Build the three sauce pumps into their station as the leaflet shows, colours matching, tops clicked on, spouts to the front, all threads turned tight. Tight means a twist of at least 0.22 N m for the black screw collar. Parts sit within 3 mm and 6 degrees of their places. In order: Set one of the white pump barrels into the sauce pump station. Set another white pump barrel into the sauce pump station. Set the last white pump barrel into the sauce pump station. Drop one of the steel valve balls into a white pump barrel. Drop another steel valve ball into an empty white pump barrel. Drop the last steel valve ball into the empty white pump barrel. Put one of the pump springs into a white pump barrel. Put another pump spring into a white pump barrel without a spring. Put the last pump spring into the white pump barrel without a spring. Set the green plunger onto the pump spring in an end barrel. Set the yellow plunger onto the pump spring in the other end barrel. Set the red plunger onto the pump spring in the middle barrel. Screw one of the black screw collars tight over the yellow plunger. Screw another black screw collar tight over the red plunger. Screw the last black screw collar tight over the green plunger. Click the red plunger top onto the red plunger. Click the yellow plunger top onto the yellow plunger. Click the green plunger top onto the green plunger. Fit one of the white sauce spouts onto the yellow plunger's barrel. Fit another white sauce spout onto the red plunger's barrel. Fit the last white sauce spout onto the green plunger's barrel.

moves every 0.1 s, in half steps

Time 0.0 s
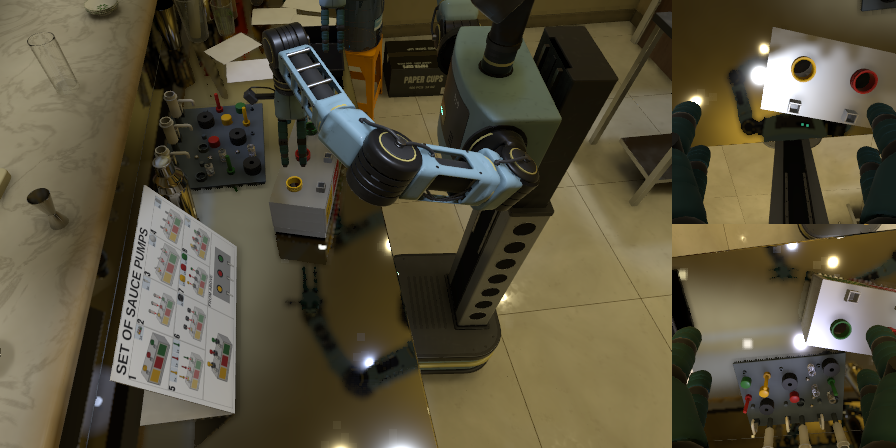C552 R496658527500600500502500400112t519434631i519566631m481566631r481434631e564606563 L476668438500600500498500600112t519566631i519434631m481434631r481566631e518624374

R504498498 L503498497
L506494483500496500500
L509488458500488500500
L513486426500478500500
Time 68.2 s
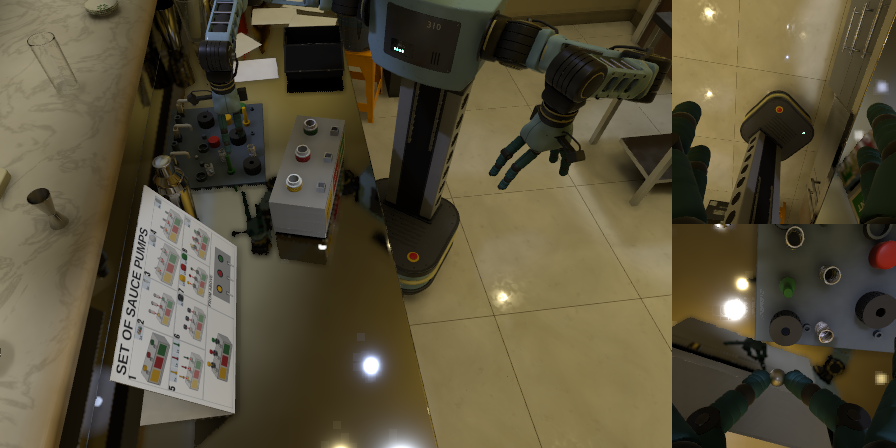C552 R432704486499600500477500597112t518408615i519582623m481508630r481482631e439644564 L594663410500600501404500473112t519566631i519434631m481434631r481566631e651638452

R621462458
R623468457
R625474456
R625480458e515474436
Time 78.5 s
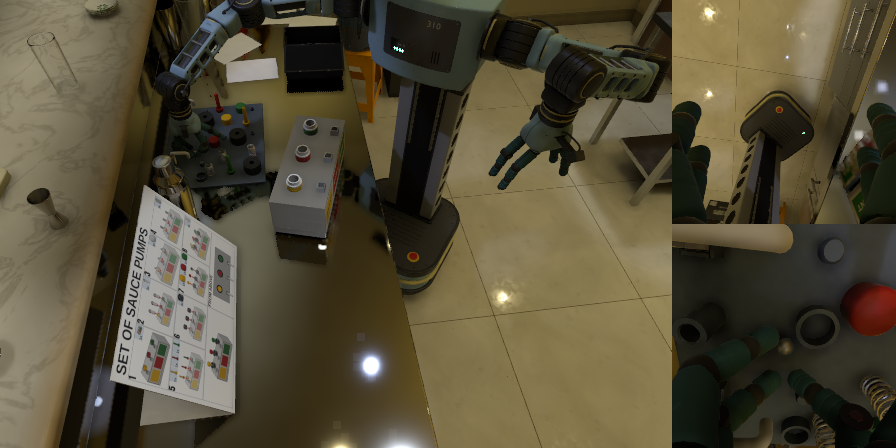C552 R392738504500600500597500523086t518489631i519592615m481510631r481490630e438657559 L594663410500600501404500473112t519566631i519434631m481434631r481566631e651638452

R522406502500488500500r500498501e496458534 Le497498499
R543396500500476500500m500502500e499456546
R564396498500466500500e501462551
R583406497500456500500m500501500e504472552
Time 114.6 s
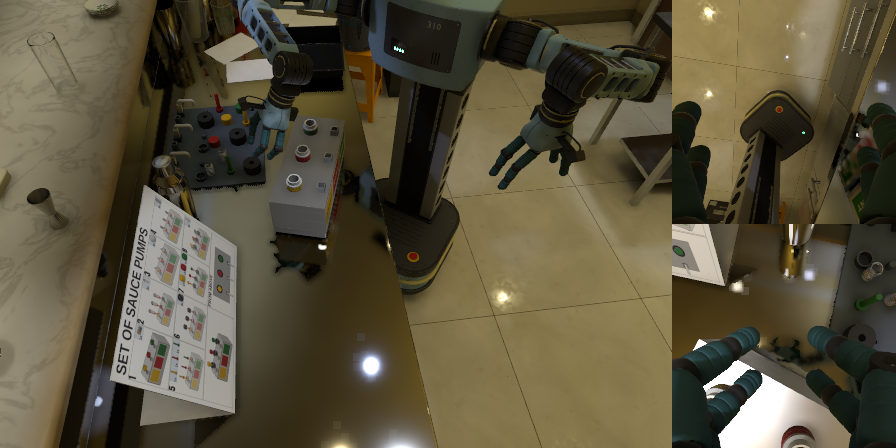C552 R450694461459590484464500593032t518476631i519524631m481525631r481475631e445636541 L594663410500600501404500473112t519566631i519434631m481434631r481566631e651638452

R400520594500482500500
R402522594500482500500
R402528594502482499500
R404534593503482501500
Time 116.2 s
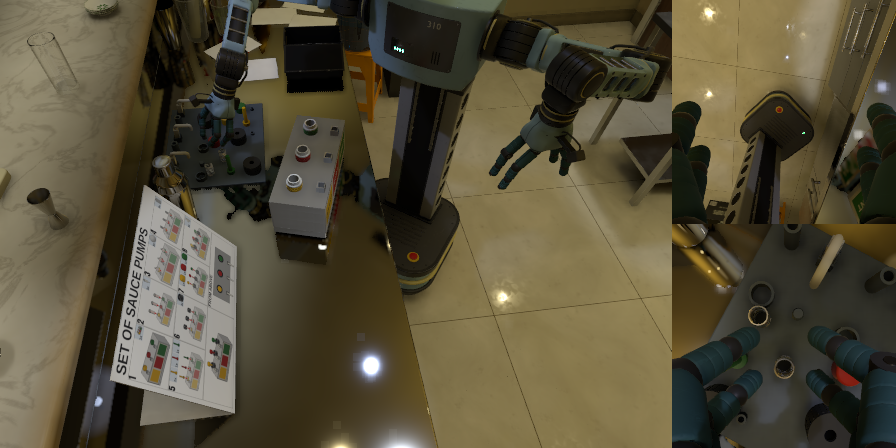C552 R411720497464590475441500581032t518476631i519524631m481525631r481475631e441652585 L594663410500600500404500473112t519566631i519434631m481434631r481566631e651638452

R501518502
R501538502
R503556503
R503562501
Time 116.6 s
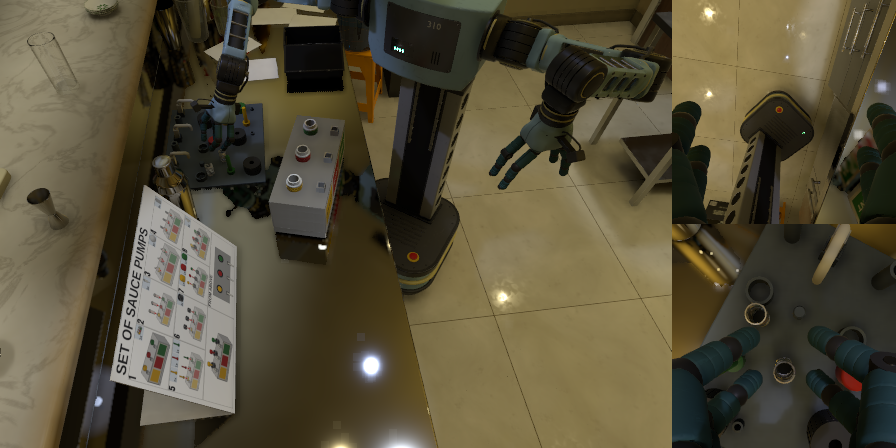C552 R411726497464590475441500581032t518476631i519524631m481525631r481475631e441653583 L594663410500600500404500473112t519566631i519434631m481434631r481566631e651638452

R501554502
R501540502
R502522504
hold
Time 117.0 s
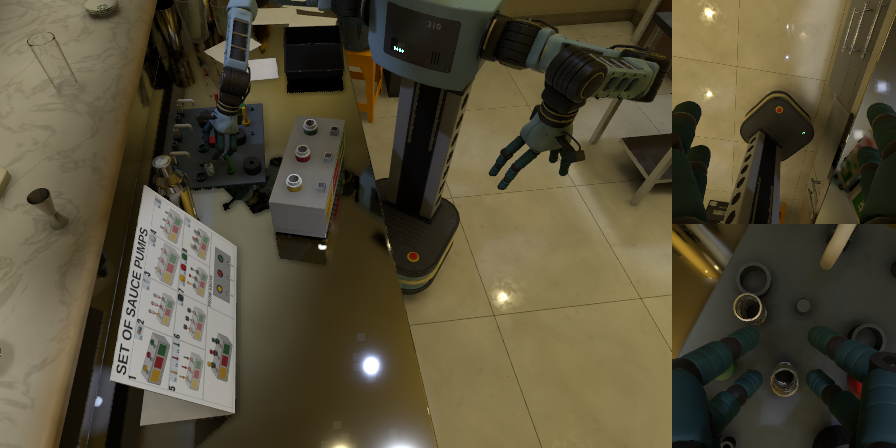C552 R411734497464590475441500581032t518476631i519524631m481525631r481475631e440654581 L594663410500600500404500473112t519566631i519434631m481434631r481566631e651638452

hold
R503500501
hold
Rt500505500i500495500m500495500r500505500
Rm500490500
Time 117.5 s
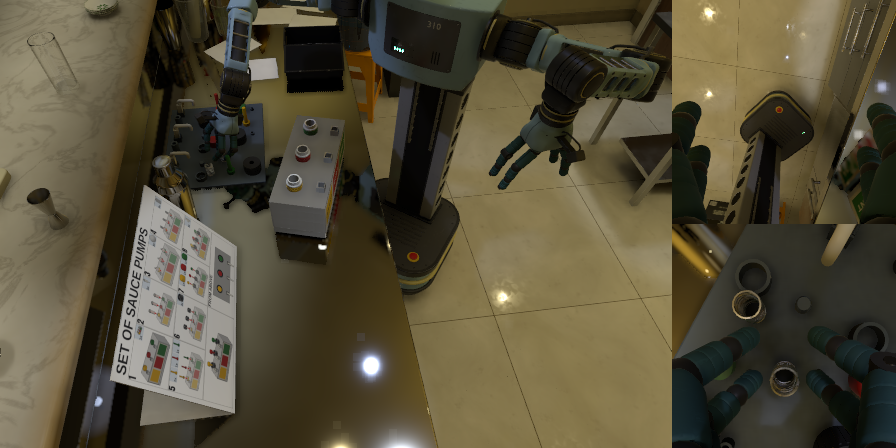C552 R411735497464590475441500581031t518477631i519524631m481524631r481476631e440654581 L594663410500600500404500473112t519566631i519434631m481434631r481566631e651638452

R501498502i500495500m500494500r500505500
Rt500505500i500495500m500496500r500505500
Rt500505500i500495500m500497500r500505500
Rt500501500i500498500m500498500r500502500
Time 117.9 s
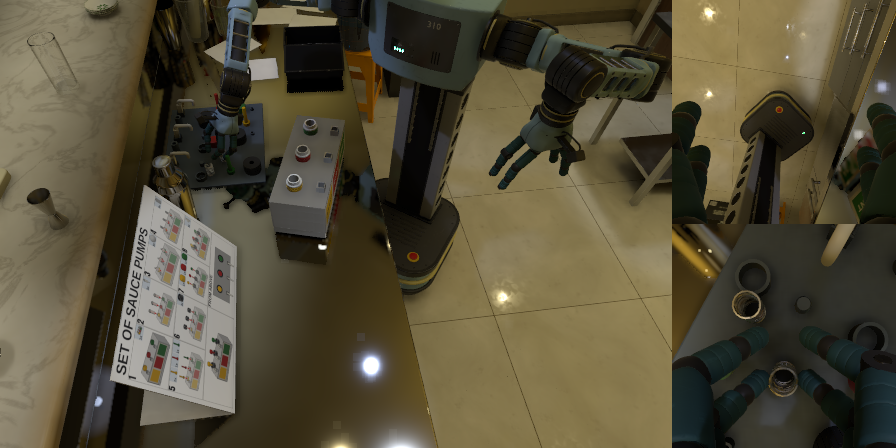C552 R411735497464590474441500581018t518483631i519518631m481518631r481481631e440654581 L594663410500600500404500473112t519566631i519434631m481434631r481566631e651638452

Rt500502499i500495498m500493498r500506498
Rt500503498i500492497m500490497r500509497
Rt500504498r500509496
Rt500505499i500493498m500489497r500510497
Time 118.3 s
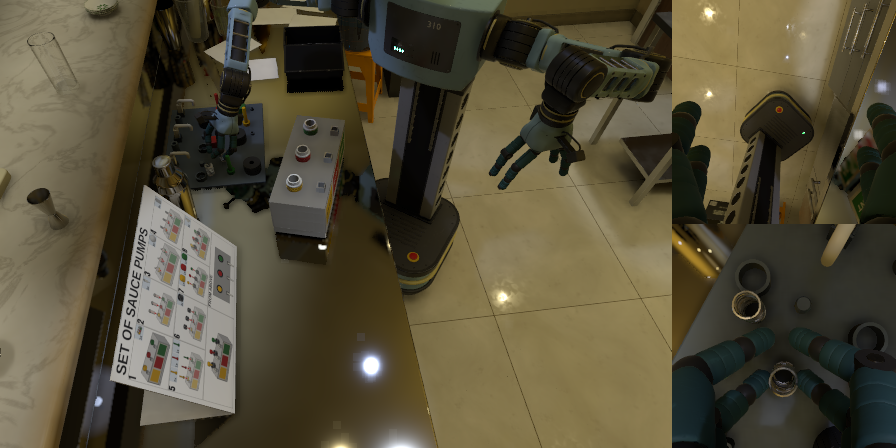C552 R411735497464590474441500581007t518487629i519510629m481516631r481483631e440654581 L594663410500600500404500473112t519566631i519434631m481434631r481566631e651638452

Ri500496499
Rt500502500r500510497
R501494502
R501472502t500496502i500507503m500499500r500503500
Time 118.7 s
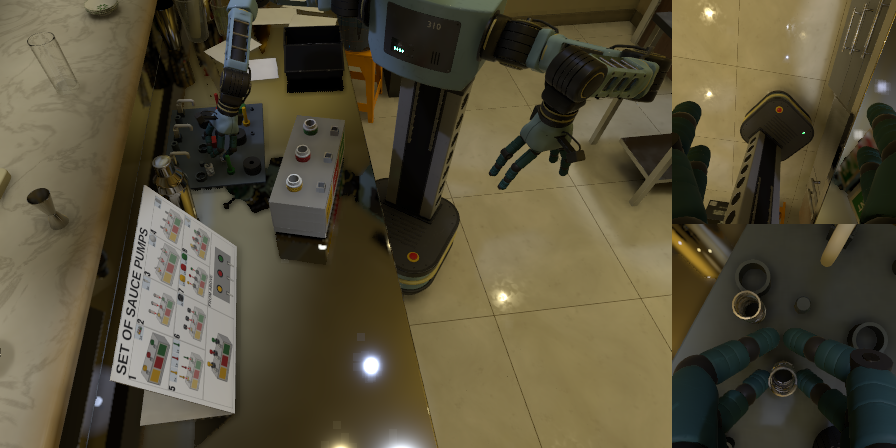C552 R411734497464590474441500581002t518489629i519507628m481516631r481482631e440654581 L594663410500600500404500473112t519566631i519434631m481434631r481566631e651638452

R503444501i500508503r500504500
R513414495
R528392489m500497499r500505499
R548386480t500499500r500505499
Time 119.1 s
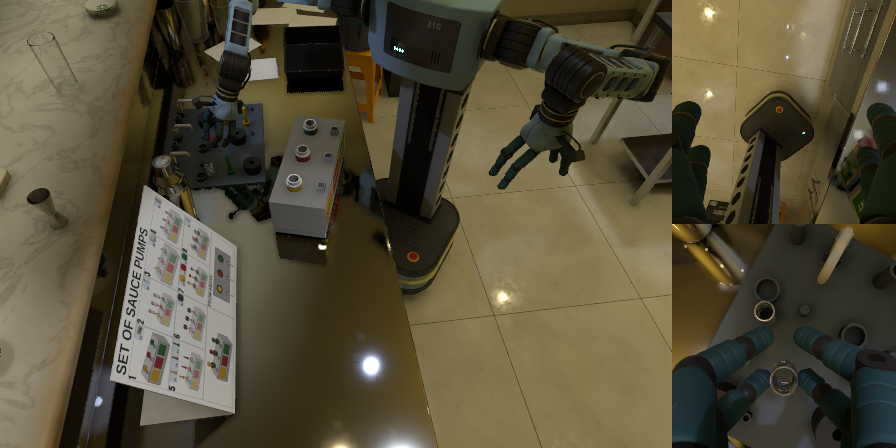C552 R414719496464590474441500581013t518486631i519515631m481518632r481483632e441653584 L594663410500600500404500473112t519566631i519434631m481434631r481566631e651638452

R567390473m500496499r500506499e499474487
R585404464m500495498
R596416459r500506498
R604428454m500494498r500506498
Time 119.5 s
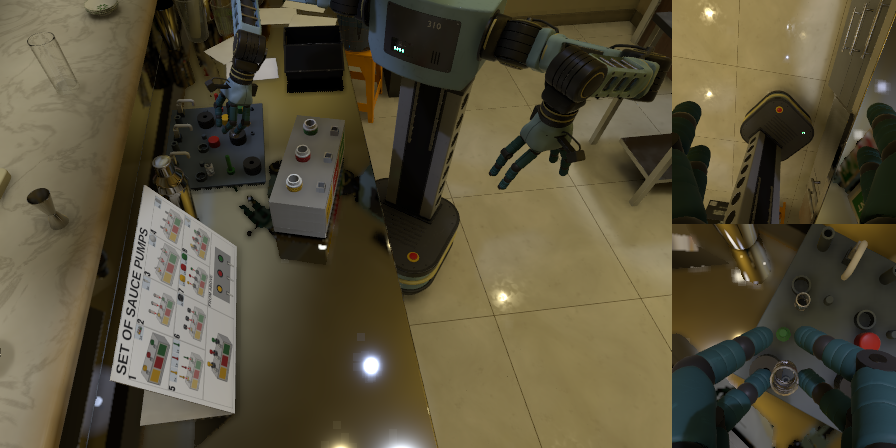C552 R428703489464590474441500581014t518485631i519515631m481518632r481483632e440648581 L594663410500600500404500473112t519566631i519434631m481434631r481566631e651637452

R612438452
R618448450m500493498r500507497e494456416
R620456449e500454405
R621464447m500492498e506452398
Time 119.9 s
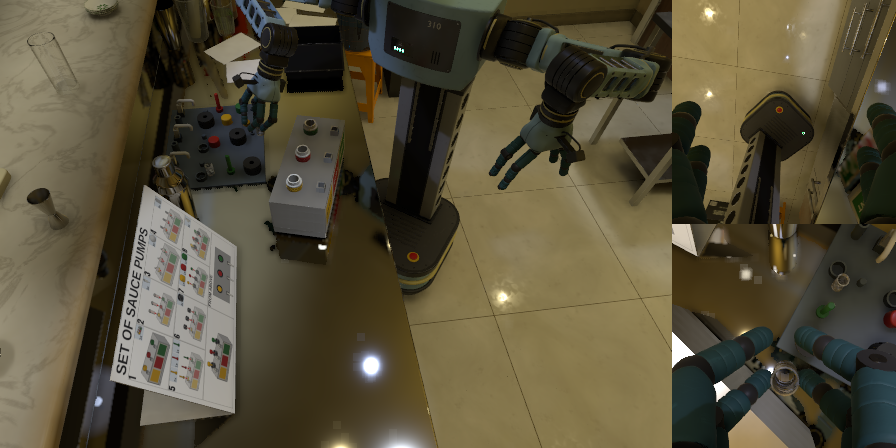C552 R448693480464590474441499581014t518485631i519515631m481518632r481484631e439641568 L594663410500600500404500473112t519566631i519434631m481434631r481566631e651637452

R621472447r500507497e515456393
R622482449m500491497r500508497e524460389
R614492452e530468393
R587510465m500490497
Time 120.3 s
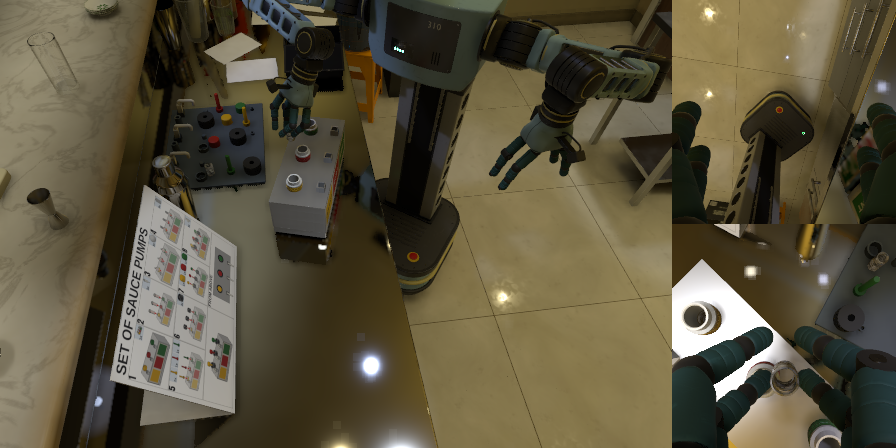C552 R469691471464590475441499581014t518485631i519515631m481517632r481483631e443634549 L594663410500600500404500473112t519566631i519434631m481434631r481566631e651638452

R554526478
R523526493m500490497r500509497
Rm500489497
R502504504
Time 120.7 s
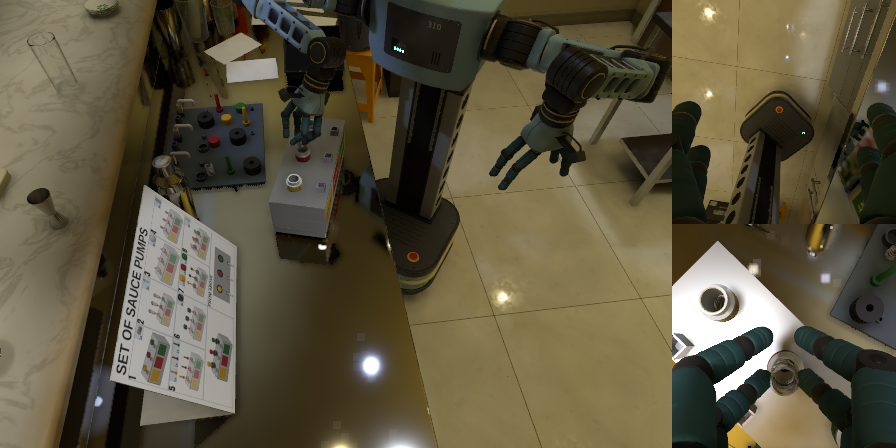C552 R473694469464590475441499581014t518485631i519515631m481517632r481483631e445634542 L594663410500600500404500473112t519566631i519434631m481434631r481566631e651638452

Rr500510497
Rm500488496
hold
R499500503r500511497
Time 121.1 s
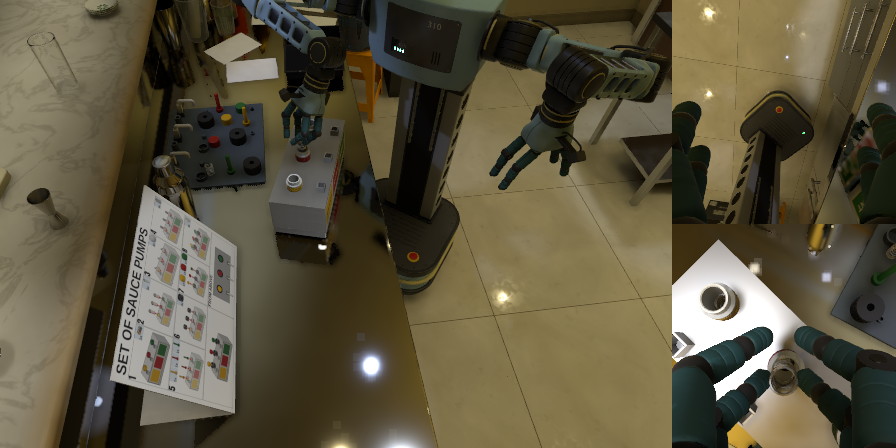C552 R474694469464590474441500581014t518485631i519515631m481516632r481483632e445634542 L594663410500600501404500473112t519566631i519434631m481434631r481566631e651638452

hold
R498500505r500512496
R499500507m500488495
R499500507m500487495r500513495
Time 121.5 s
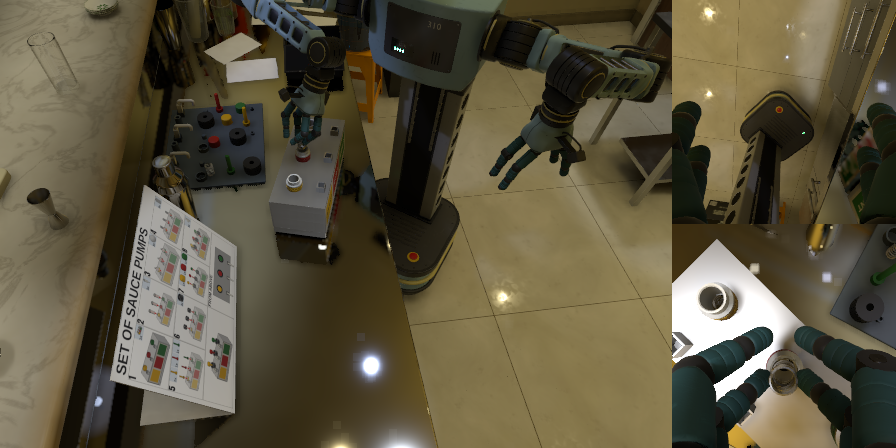C552 R473695469464590474441500581014t518485631i519515631m481516632r481483632e445634542 L594663410500600501404500473112t519566631i519434631m481434631r481566631e651638452

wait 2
Rr500514495
Rm500487495
hold
R502504504r500515494
R502508504m500486494
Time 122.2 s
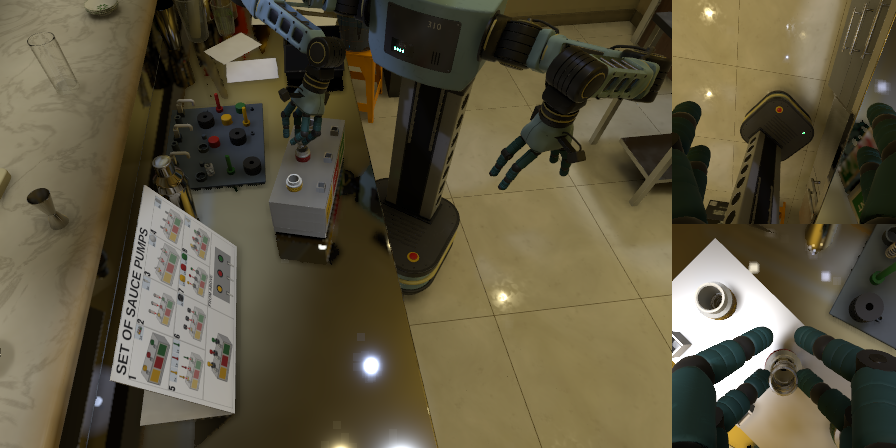C552 R473695470464590474441500581014t518485631i519515631m481516632r481483632e444634542 L594663410500600501404500473112t519566631i519434631m481434631r481566631e651638452

R502514504
R501520502r500515494
R501524502r500516494
R499526503m500485494
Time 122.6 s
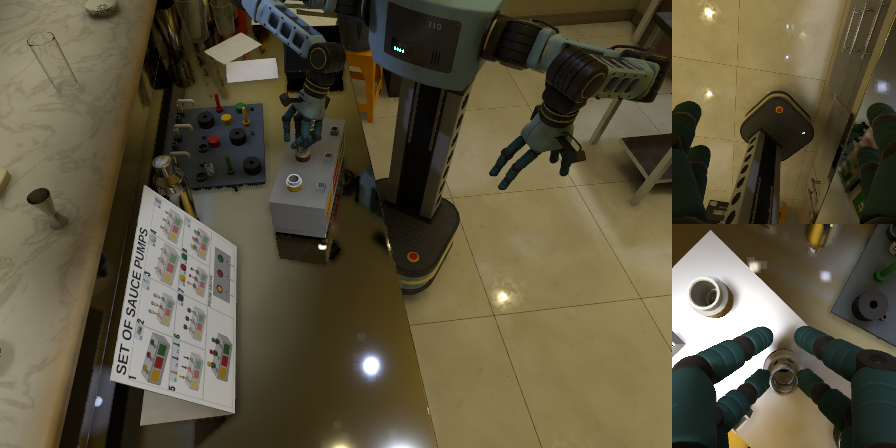C552 R474699470464590475441499581014t518485631i519515631m481516631r481483632e444636541 L594663410500600501404500473112t519566631i519434631m481434631r481566631e651638452

R499522503
R499518503r500516493
Rr500517493
R501504502m500484494
